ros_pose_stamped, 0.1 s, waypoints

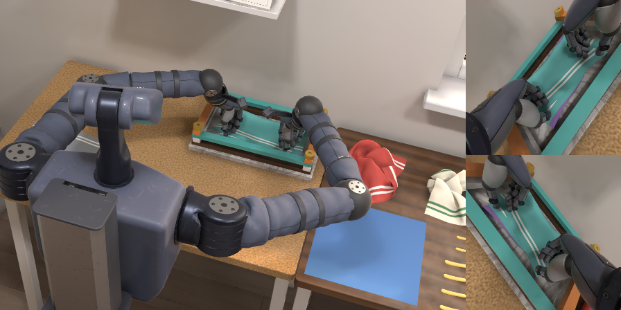R 617 -266 819, -14 0 -99, 92 37 -13, 13, tips 15 33 125, 21 60 125, 4 61 125, -13 62 122, -28 64 109. L 628 -98 818, -14 0 -99, -92 38 13, 13, tips 15 -33 124, 21 -61 125, 4 -61 125, -13 -62 122, -28 -63 109. Base. Camera -839 -427 2144, 71 15 -69, 28 -96 8
right_pose: {position: {x: 0.6166, y: -0.2664, z: 0.8194}, orientation: {x: -0.560, y: -0.826, z: 0.038, w: 0.056}}
right_gripper: {position: 0.0126}
right_thumb: {thumb_x: 0.0149, thumb_y: 0.0329, thumb_z: 0.1247}
right_index: {index_x: 0.0210, index_y: 0.0604, index_z: 0.1250}
right_middle: {middle_x: 0.0041, middle_y: 0.0607, middle_z: 0.1250}
right_ring: {ring_x: -0.0125, ring_y: 0.0615, ring_z: 0.1218}
right_little: {little_x: -0.0276, little_y: 0.0636, little_z: 0.1091}
left_pose: {position: {x: 0.6279, y: -0.0976, z: 0.8181}, orientation: {x: 0.557, y: -0.828, z: -0.039, w: 0.057}}
left_gripper: {position: 0.0130}
left_thumb: {thumb_x: 0.0149, thumb_y: -0.0327, thumb_z: 0.1241}
left_index: {index_x: 0.0209, index_y: -0.0609, index_z: 0.1253}
left_middle: {middle_x: 0.0040, middle_y: -0.0606, middle_z: 0.1253}
left_ring: {ring_x: -0.0125, ring_y: -0.0616, ring_z: 0.1216}
left_little: {little_x: -0.0278, little_y: -0.0633, little_z: 0.1089}
base: {forward: 0.0000, left: 0.0000, turn_left: 0.000}

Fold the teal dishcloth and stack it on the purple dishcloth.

right_pose: {position: {x: 0.6124, y: -0.2592, z: 0.8194}, orientation: {x: -0.560, y: -0.826, z: 0.038, w: 0.056}}
right_gripper: {position: 0.0125}
right_thumb: {thumb_x: 0.0154, thumb_y: 0.0329, thumb_z: 0.1239}
right_index: {index_x: 0.0210, index_y: 0.0606, index_z: 0.1250}
right_middle: {middle_x: 0.0041, middle_y: 0.0608, middle_z: 0.1251}
right_little: {little_x: -0.0275, little_y: 0.0636, little_z: 0.1091}
left_pose: {position: {x: 0.6339, y: -0.0896, z: 0.8161}, orientation: {x: 0.556, y: -0.828, z: -0.039, w: 0.058}}
left_gripper: {position: 0.0139}
left_thumb: {thumb_x: 0.0152, thumb_y: -0.0330, thumb_z: 0.1239}
left_index: {index_x: 0.0209, index_y: -0.0606, index_z: 0.1260}
left_middle: {middle_x: 0.0040, middle_y: -0.0635, middle_z: 0.1269}
left_ring: {ring_x: -0.0126, ring_y: -0.0612, ring_z: 0.1216}
left_little: {little_x: -0.0278, little_y: -0.0630, little_z: 0.1089}
base: {forward: 0.0002, left: 0.0000, turn_left: 0.000}
